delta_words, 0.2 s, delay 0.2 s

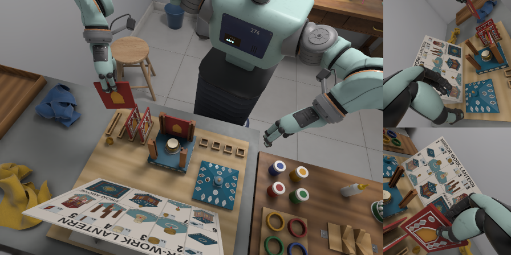R -185 457 385, 0 100 -3, 8 -3 -100, 3, tips 12 31 105, 18 47 106, 3 47 105. L 243 439 232, 0 100 0, 94 0 34, 39, tips 12 -14 105, 18 -65 106, 3 -65 106. Base. Camera 1543, 6 87 50, 100 -7 0

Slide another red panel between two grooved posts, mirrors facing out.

R right 52 near 25 ccw 30 close 3t500504499i500497500m501499499 L right 0 tipaway 0 open 1t500500500 B500500500
